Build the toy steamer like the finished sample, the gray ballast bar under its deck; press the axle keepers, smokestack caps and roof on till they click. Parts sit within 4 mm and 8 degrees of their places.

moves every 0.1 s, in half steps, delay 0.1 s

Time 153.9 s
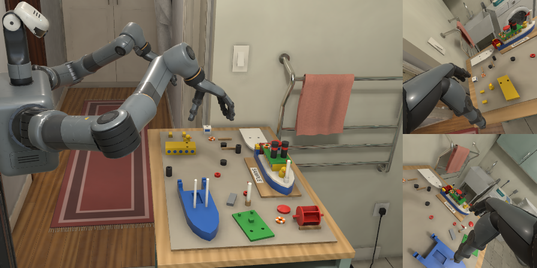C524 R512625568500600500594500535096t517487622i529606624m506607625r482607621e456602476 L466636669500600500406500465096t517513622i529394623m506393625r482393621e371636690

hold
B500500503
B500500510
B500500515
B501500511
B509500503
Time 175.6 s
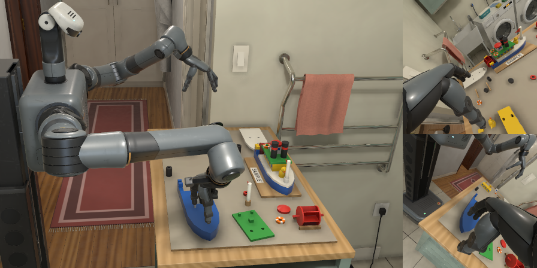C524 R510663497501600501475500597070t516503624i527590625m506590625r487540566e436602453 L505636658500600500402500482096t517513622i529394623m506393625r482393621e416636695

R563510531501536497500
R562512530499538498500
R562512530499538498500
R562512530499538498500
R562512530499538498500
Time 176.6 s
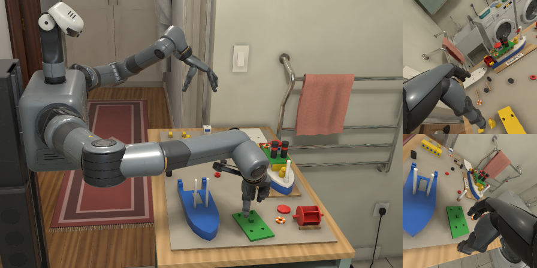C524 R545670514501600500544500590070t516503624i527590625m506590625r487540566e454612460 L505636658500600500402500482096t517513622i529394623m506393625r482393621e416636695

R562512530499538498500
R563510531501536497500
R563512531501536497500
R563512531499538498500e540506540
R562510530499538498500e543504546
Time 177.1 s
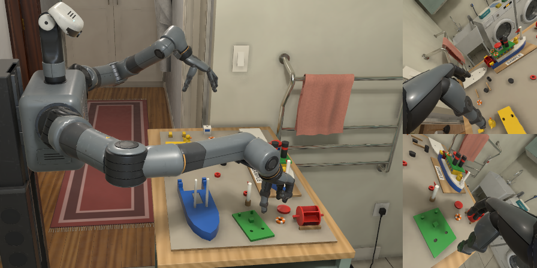C524 R562673522500600500572500569070t516503624i527590625m506590625r487540566e464616468 L505636658500600500402500482096t517513622i529394623m506393625r482393621e416636695

R564510531499538498500
R563512531499538498500
R562510530498536496500
R562512530498536496500
R562512530499536498500
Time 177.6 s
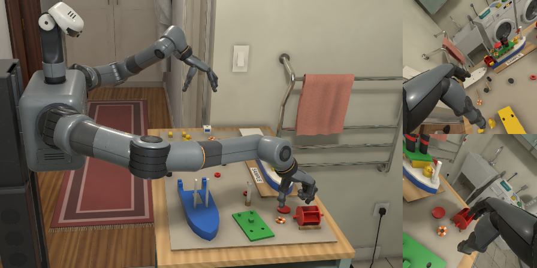C524 R579676530500600500592500539070t516503624i527590625m506590625r487540566e476619483 L505636658500600500402500482096t517513622i529394623m506393625r482393621e416636695

R555514526499534498500
R544516521498528496500
R525512510498516496500
hold
hold
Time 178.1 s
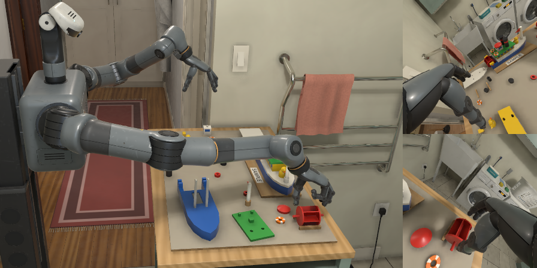C524 R592680536500600499599500513070t516503624i527590625m506590625r487540566e483624500 L506636658500600500402500482096t517513622i529394623m506393625r482393621e416636695

hold
hold
hold
R501516502503500501500
R501530502504500503500
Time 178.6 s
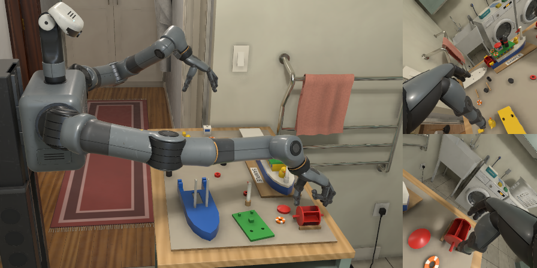C524 R592680536501600499599499513070t516503624i527590625m506590625r487540566e483624500 L505636658500600500402500482096t517513622i529394623m506393625r482393621e416636695

R501534502
R503528501
R500516500
hold
hold
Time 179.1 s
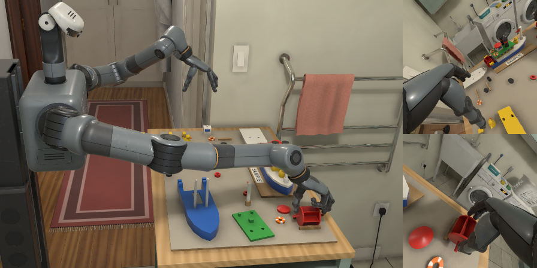C524 R593687536500600501599500513070t516503624i527590625m506590625r487540566e484627503 L506636658500600500402500482096t517513622i529394623m506393625r482393621e416636695

Rt500503500i500497500m500497500
Rt500506500i500495500m500495500
Rm500495500
Rt500505500i500495500m500495500
Rt500505500i500495500m500495500
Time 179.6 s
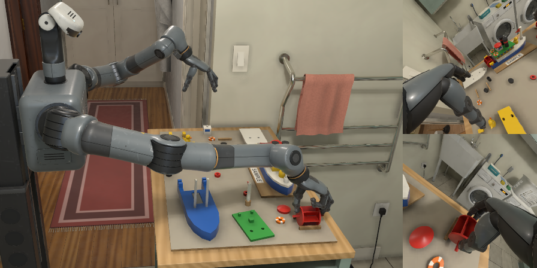C524 R593687536500600501599500513061t516508624i527585625m506586625r487540566e484627503 L505636658500600500402500482096t517513622i529394623m506393625r482393621e416636695

Ri500495500m500495500
Rt500499500i500500499m500498500
Rt501506500i500498500m500498499
Rt501513499i500495500m500495499r500500497
Rt501518499i499492500m500493499
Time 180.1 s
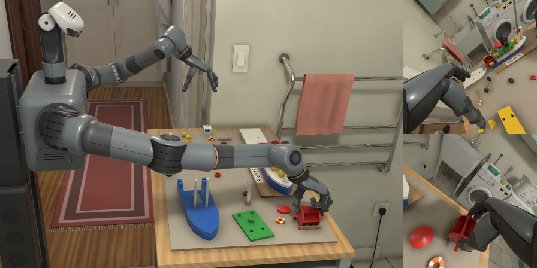C524 R593687536500600501599500513056t516510624i527582624m506582625r487540566e484627503 L505636658500600500402500482096t517513622i529394623m506393625r482393621e416636695

Rt501516499m500493499r500500497
Rt501516498i499491499m500491498r500500497
Rr500500497
Rr500500497
hold
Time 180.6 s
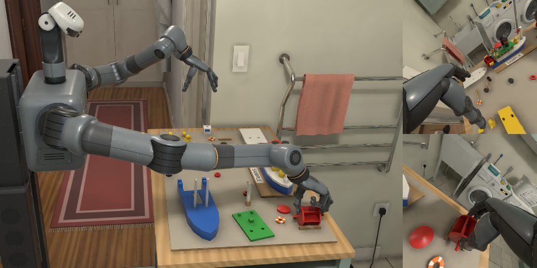C524 R593687536500600501599500513053t516512624i527581625m506581624r487540561e484627503 L505636658500600500402500482096t517513622i529394623m506393625r482393621e416636695

R500498500t501517498r500501497
R500486500e502486499
R496474500
R465474502r500501499
R430484503500498500500
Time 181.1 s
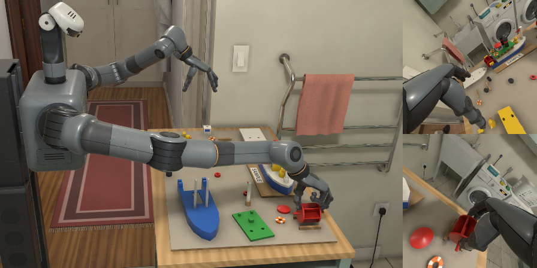C524 R592684537500600501599500513053t516512624i527581624m506581624r487541558e484625502 L506636658500600500402500482096t517513622i529394623m506393625r482393621e416636695

R408488503
R400486505501498502500
R397486509e456472426
R398486515501496502500e458472438
R398484519e462478450
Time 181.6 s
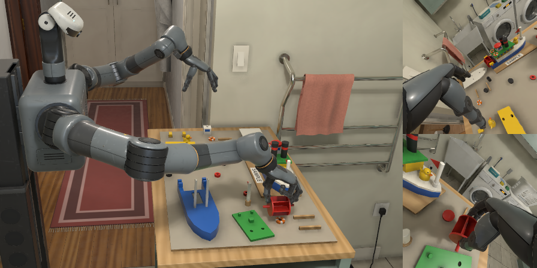C524 R566680539501600501599499515053t516512624i527581624m506581624r487542557e473618478 L505635658500600500402500482096t517513622i529394623m506393625r482393621e416636695

R399484521501498502500e463484456
R402484527501498502500e467480465
R403484535501496502500
R407484542
R410486547499498503500
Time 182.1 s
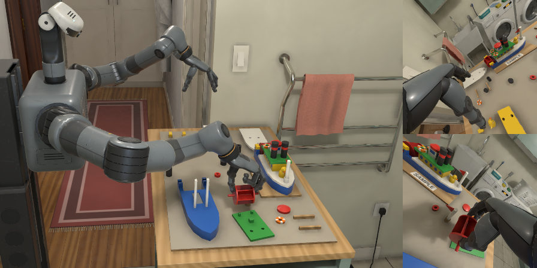C524 R539676547501600501598499518053t516512624i527581624m506581624r487542557e463613467 L505636658500600500402500482096t517513622i529394623m506393625r482393621e416636695

R413484554499498503500
R418484561501496502500
R421486566
R424486567499498503500e530498534
R426490568e536500540
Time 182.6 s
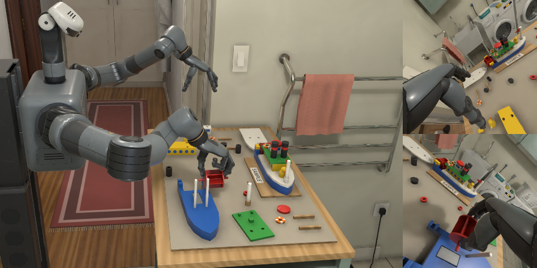C524 R516672563500600501598500520053t516512624i527581624m506581624r487542557e465613469 L505636658500600500402500482096t517513622i529394623m506393625r482393621e416636695

R430496566500496500500e536508545
R444510553e530512539
R463524534501498502500e521518530
R481522516
hold
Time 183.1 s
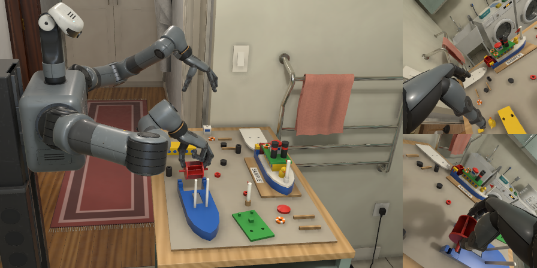C524 R501674577499600501598500522053t516512624i527581624m506581624r487542557e473615479 L505636658500600500402500482096t517513622i529394623m506393625r482393621e416637695

hold
hold
R501516497
R503532496
R503536496
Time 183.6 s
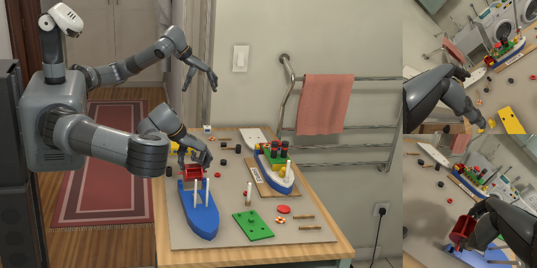C524 R501677577499600501598501522053t516512624i527581624m506581624r487542557e474617479 L505636658500600500402500482096t517513622i529394623m506393625r482393621e416637695

R501530497
R500518500
hold
hold
hold
R499500498
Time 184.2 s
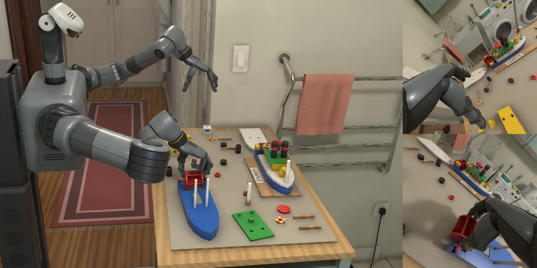C524 R501682577499600501598501522053t516512624i527581624m506581624r487542557e474621480 L505636658500600500402500482096t517513622i529394623m506393625r482393621e416637695

R499504498501500497500
R497508499
R497510499
R500510500
R502510499500502500500
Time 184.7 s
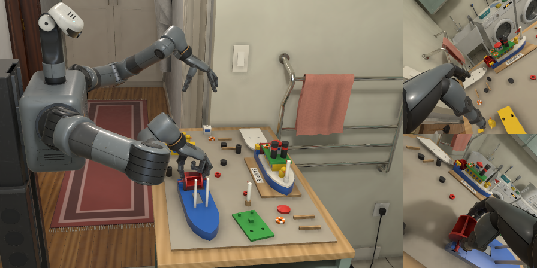C524 R501684577500600502598499522053t516512624i527581624m506581624r487542557e474622479 L505636658500600500402500482096t517513622i529394623m506393625r482393621e416637695

R500510500
R499510498t503517498m500492499r500501499
R499508498
R500506500
hold
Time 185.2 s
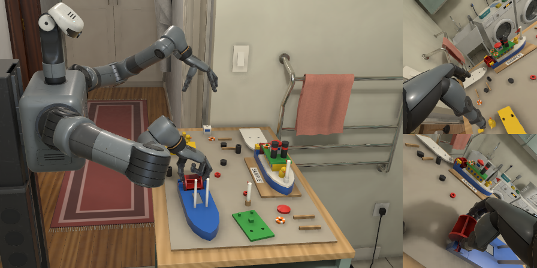C524 R501686577500600502598499521053t517512624i527581624m506581625r486543556e474623480 L505636658500600500402500482096t517513622i529394623m506393625r482393621e416637695

hold
hold
R500500500
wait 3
R500500500
hold
hold
Rt501517498
Rt500512499i500494500m500494499
Rt500503500i500498500m500498500
Rt500499500i500501500m500501500
Rt500499500i500501500m500501500
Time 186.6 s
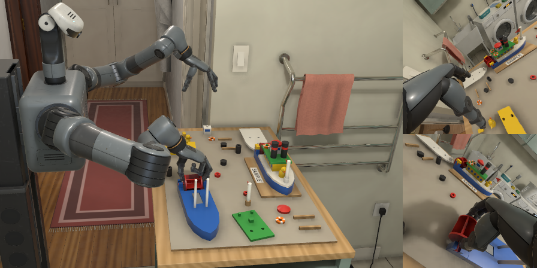C524 R501686577500600502598500521055t516511624i527582625m506582625r486543556e474623480 L505636658500600500402500482096t517513622i529394623m506393625r482393621e416637695

Rt500499500i500502500m500502500
Rt501498500i500503500m500503500
Rt501496500i500504500m500504500
Rm500505500
Rt500498500
hold
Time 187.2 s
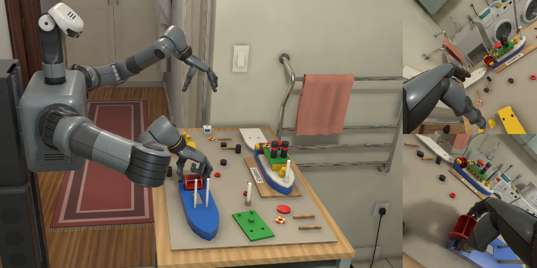C524 R501686577500600502598499521063t517506624i527586625m506586625r486543556e474623480 L505636658500600500402500482096t517513622i529394623m506393625r482393621e416637695

Rm500502500
Rm500502500
hold
hold
R500494500
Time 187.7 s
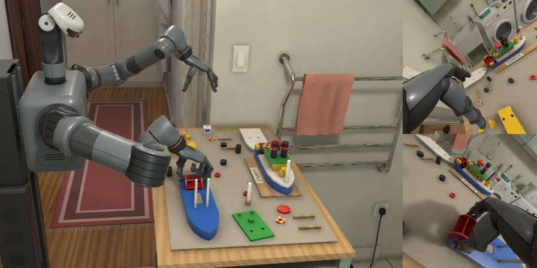C524 R501686577500600502598499521066t517506624i527587625m506589625r486543556e474623480 L505636658500600500402500482096t517513622i529394623m506393625r482393621e416637695

R500476500m500499500
R504460507500496500500m500498500r500499504
R516464541500484500500t500501500r500497506
R525474568500474500500r500497507
R516488550500482500500r500499505
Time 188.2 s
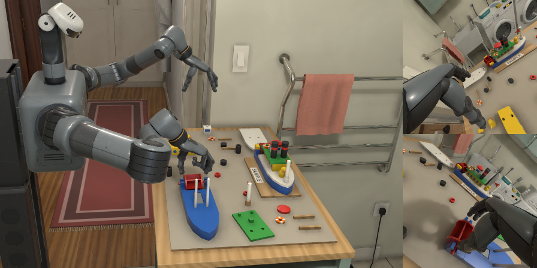C524 R503680580500600502597499526065t517506624i527587625m506587625r487541560e475621482 L505635658500600500402500482096t517513622i529394623m506393625r482393621e416637695

R505496515500494500500r500500504
R499500498
Rr500500502
R499500498
hold
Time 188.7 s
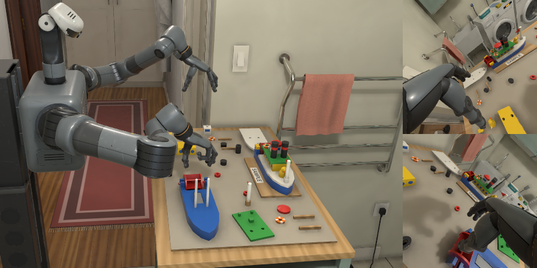C524 R505678586500600501594500534064t517506624i527587625m506587625r487540566e478621486 L505635658500600500402500482096t517513622i529394623m506393625r482393621e416637695

Rt499499500i500501500m500498500
Rt499495501i500506501m500485495
Rt500488500i501513501m500469481
Rt500484499i501515499m500462460
Rt500487498i501510498m500474459
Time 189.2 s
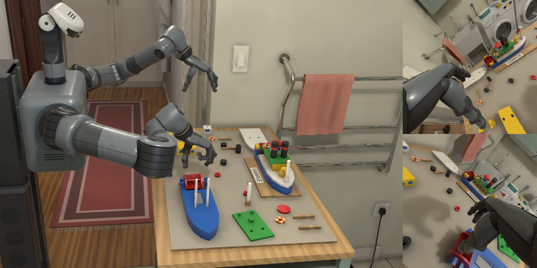C524 R505678587500600501594500534065t516500624i528595626m506569617r487540567e478621486 L505636658500600500402500482096t517513622i529394623m506393625r482393621e416637695

Rm500490473
Ri500503499m500499490
Rm500500496
Ri500499500
R508494525500490500500t500505501i499493501e510492515
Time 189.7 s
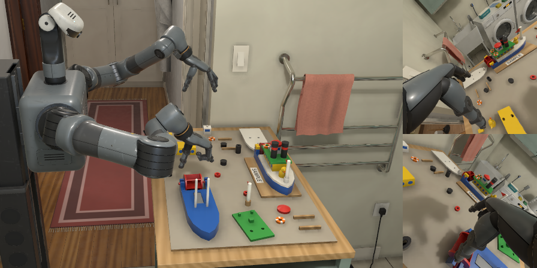C524 R505678587500600501594500534070t516488622i529604624m506544576r487540567e478621486 L505636658500600500402500482096t517513622i529394623m506393625r482393621e416637695

R521486561500476500500t501511502i499489501e520488541
R526482574500472500500t501511501i499487500
R524484566500476500500t500512500i499489500
R514490542500484500500t500511500i499489500
R505494515t500512500i499488500
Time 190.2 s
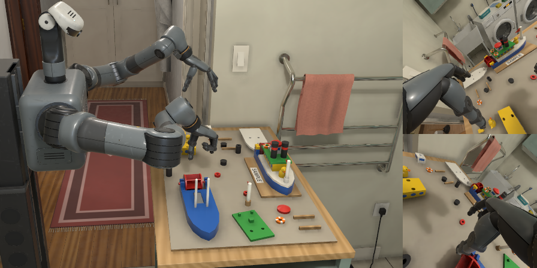C524 R510675600499600501586500551049t517501624i527589625m506544575r487540567e482619496 L505636658500600500402500482096t517513622i529394623m506393625r482393621e416636695

Rt500513500i499489500
Rt500511500i500495500
Rt500508500i500495500
Rt500499500i500495499 B500500504
Rt500497500i500498500 B500500516
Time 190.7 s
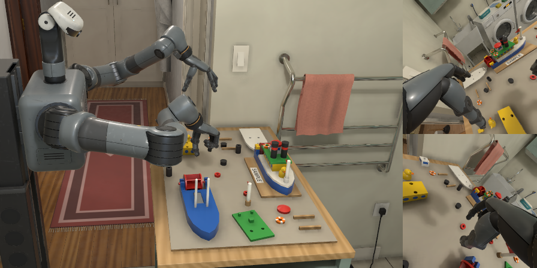C524 R511674602499600501585500553025t517518624i526575625m506544575r487540567e482619497 L505636658500600500402500482096t517513622i529394623m506393625r482393621e416636695

Rt500499500 B500500534
R497500504t500507499i500495499m500500499r500500499 L497500504 B500500551
R496500506499498498500t500502500i500499500m500500501r500500501 L495500507 B500500561
Rt500503500i500497500m500500501r500501500 B500500566
R498498501t499500500i500503500r500500501 L498500501 B500500565
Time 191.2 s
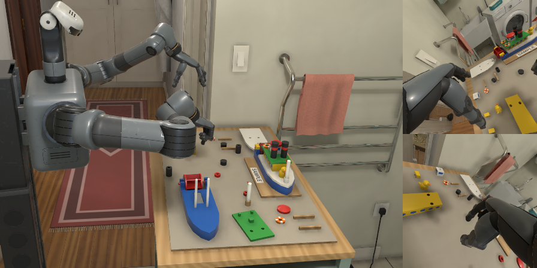C524 R505675620500600501576500565021t517520623i526570624m506544574r487540566e491619512 L492636674500600500405500469096t517513622i529394623m506393625r482393621e398636699

R499498498t500501500i500502500 B500500559
B500500549
B500500534
R501500497r500500499 B500500517
R503500496 L503500496
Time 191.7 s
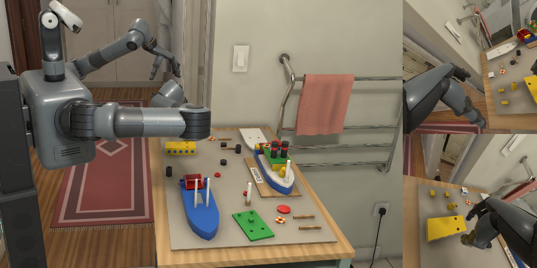C524 R492674644500600501561499579022t517520623i526572625m506544575r487540567e501619536 L468636695500600500413500450096t517513622i529394623m506393625r482393621e371636699

R504500496 L506498495
R503500496 L504498496
hold
hold
hold
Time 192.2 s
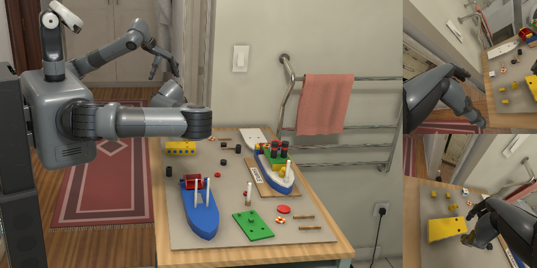C524 R492674644500600501561499579022t517520623i526572625m506544575r487540566e501619536 L468636695500600500414500450096t517513622i529394623m506393625r482393621e371636699

hold
R501502502500498500500
R499508525500490500500
R499516552500482500500
R499524579500474500500
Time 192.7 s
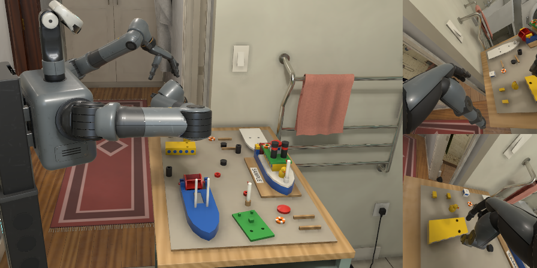C524 R492675647500600501558499581022t517520623i526572625m506544575r487540566e501619538 L468635695500600500414500450096t517513622i529394623m506393625r482393621e371636699

R499530592499468498500
R499532597499464498500
R500532598502464499500e473510585
R499530597502466499500
R498530590502466499500
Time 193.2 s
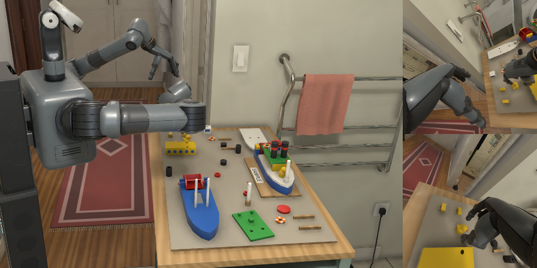C524 R492683671500600499531501595022t517520623i526572625m506544575r487540566e497623559 L468635695500600500414500450096t517513622i529394623m506393625r482393621e371636699

R498530572502472499500
R501524551504482498500
R502514526504492498500
R501502506502498499500
L501498497
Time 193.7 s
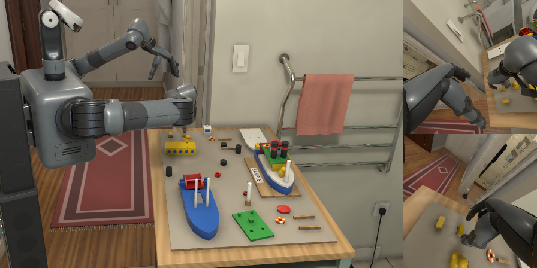C524 R492690689500600500510500599022t517520623i526572625m506544575r487540566e488627575 L467636695500600500414500450096t517513622i529394623m506393625r482393621e371636699

hold
R500504500
R498516501500496500500
R496526502
R498528501500498500500
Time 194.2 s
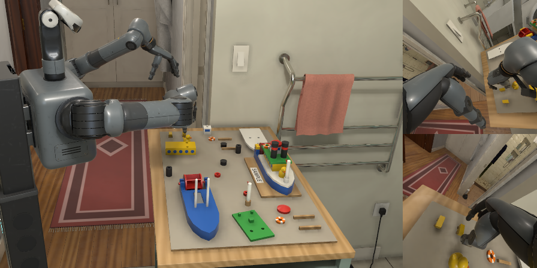C524 R492692688500600500509499600022t517520623i526572625m506544575r487540566e488628575 L468635695500600500414500450096t517513622i529394623m506393625r482393621e371636699

R499526498
R499516498
hold
hold
Rt500503500i500498500
Rt500505500i500496500
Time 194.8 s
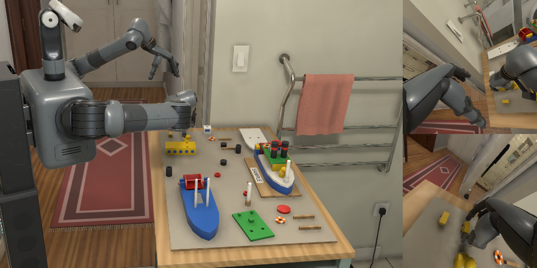C524 R491697689500600500508500600022t517520623i526572625m506544575r487540566e486631576 L468635695500600500414500450096t517513622i529394623m506393625r482393621e371636699

Ri500496500
Rt500504500i500496500
Rt500504500i500496500
Rt500501500i500496500
Ri500499500
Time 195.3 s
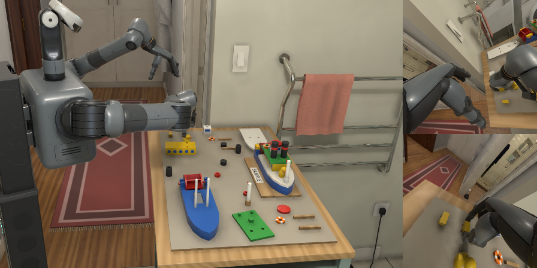C524 R491697689500600500508500600014t517526624i525567625m506544575r487540566e487631576 L468635695500600500414500450096t517513622i529394623m506393625r482393621e371636699

Rt501505499i500496499m500500498r500500498
Rt501507498i500495498m500500497r500500497
Rt500508498i499494498m500500497r500500497
Rt500507499m500500497r500500497
Rm500500497r500500497
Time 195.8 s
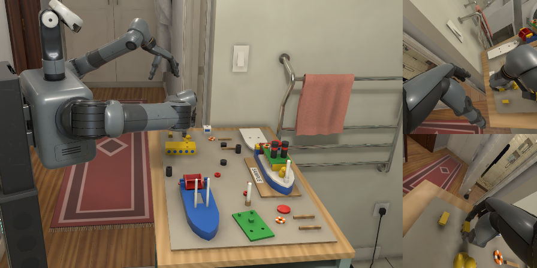C524 R491697689500600500508500600012t517526623i525566624m506544573r487540564e487631576 L468635695500600500414500450096t517513622i529394623m506393625r482393621e371636699

Rt502506499m500500497r500500497
R500498500m500500497r500500497
R500486500
R501470497m500500497r500501499
R506448481e522466480
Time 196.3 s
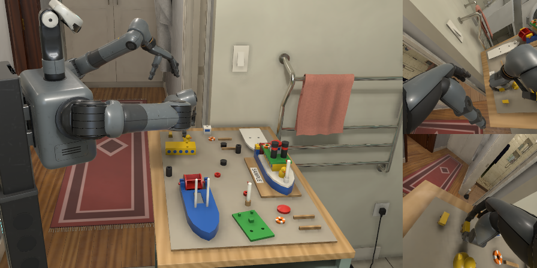C524 R491696689500600501508499600012t517527623i525566624m506544568r487540559e487631576 L468635695500600500414500450096t517513622i529394623m506393625r482393621e371636699

R510432462
R515442432m500500499r500501499
R520464410
R524482399 L501500497
R524492395e533482401
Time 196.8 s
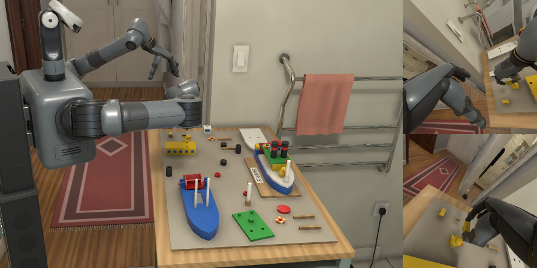C524 R494682675501600501508499600012t517527623i525566624m506544565r487542558e496622561 L467635695500600500414500450096t517513622i529394623m506393625r482393621e371636699

R522498395e524484401
R521498398e516486398
R523496397e507486401
R522498395498502501500e499482400
R522498395
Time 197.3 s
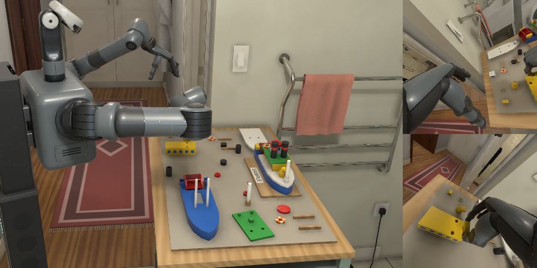C524 R500680647501600501508499600012t517527623i525566624m506544565r487542558e501618532 L468636695500600500414500450096t517513622i529394623m506393625r482393621e371636699

R523498397
R523496397
R524496396 L498500501
R524496396
R523498397
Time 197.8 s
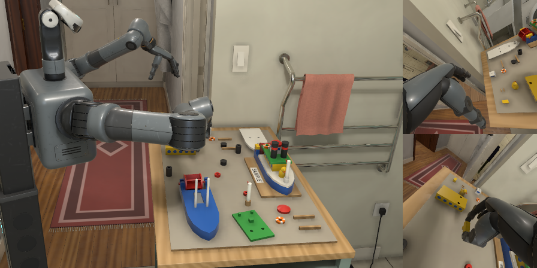C524 R506679618502600501509499600012t517527623i525566624m506544565r487542558e495613506 L468636695500600500414500450096t517513622i529394623m506393625r482393621e371636699

R523498397499502503500
R523498397
R524502399
R522508404
R515522430
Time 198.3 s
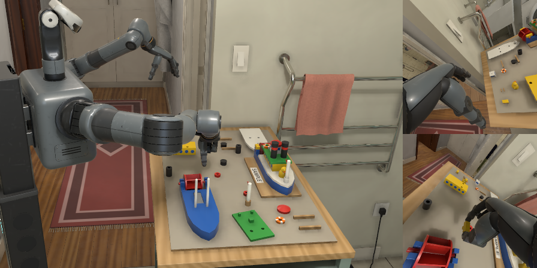C524 R512678590501600501510499599012t517527623i525566624m506544565r487542558e480605485 L467636695500600500414500450096t517513622i529394623m506393625r482393621e370636699

R510530457
R505522479
R502508495
hold
hold
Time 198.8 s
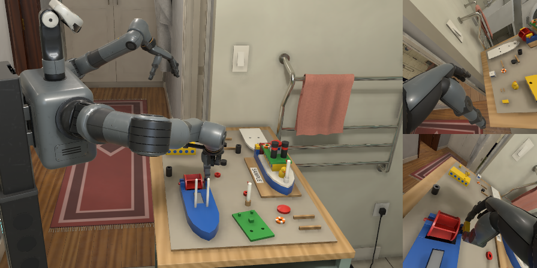C524 R514683579500600501510499599012t517527623i525566624m506544565r487542558e475603480 L468636695500600500414500450096t517513622i529394623m506393625r482393621e371636699

R500500500
R501504502
R502508504498500501500
R502508504499500503500
R501508502499498503500
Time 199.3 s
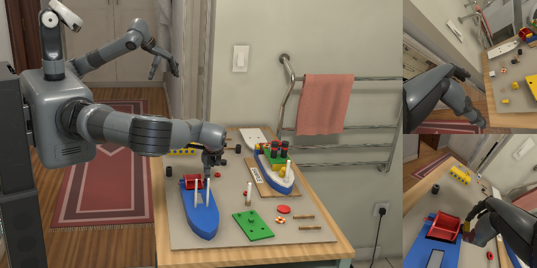C524 R514684579500600500510500599012t517527623i525566624m506544565r487542558e476604481 L467636695500600500414500450096t517513622i529394623m506393625r482393621e370636699

R501508502
R498508501
R498508501
R500508500
hold
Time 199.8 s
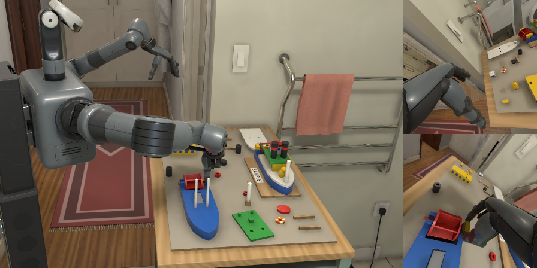C524 R514686580499600500509500600012t517527623i525566624m506544565r487542558e477605482 L467636695500600500414500450096t517513622i529394623m506393625r482393621e370636699

hold
hold
Rt501503500i500497500
Rt500501500i500499500
Rt500499500i500501500
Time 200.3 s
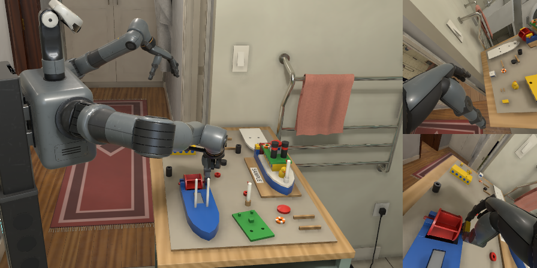C524 R514687580499600500509500600013t517526624i525566625m506544565r487542558e477605482 L467636695500600500414500450096t517513622i529394623m506393625r482393621e370636699

Rt500498500i500502500
Rt500498500i500502500
Rt500498500i500502500
Rt500497500m500500502r500499502
Ri500501500m500500506r500499505
Ri500501500m500499507r500499505
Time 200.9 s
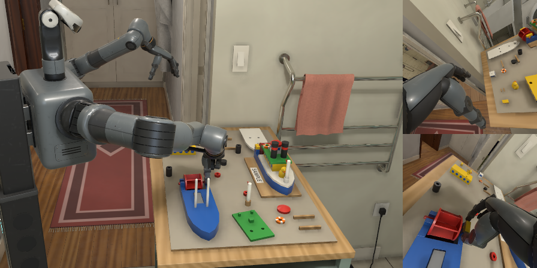C524 R514687579499600500509500600018t517522624i526569625m506544567r487541559e477605482 L467636695500600500414500450096t517513622i529394623m506393625r482393621e371636699

Ri500501500m500500506r500499505
Ri500501500r500499504
Rm500500502r500500503
hold
Rm500500501
R500490500
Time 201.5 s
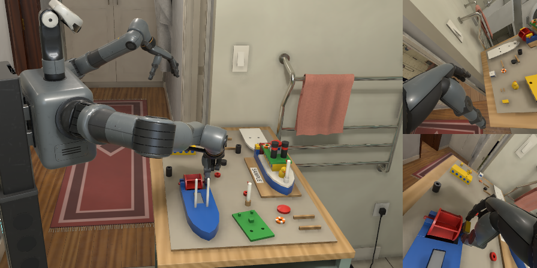C524 R514687579499600500509500600019t516521624i526571625m506544574r487540566e477605482 L467636695500600500414500450096t517513622i529394623m506393625r482393621e370636699

R500474500501500497500
R499466507
R499472521
R501486529
R503500530
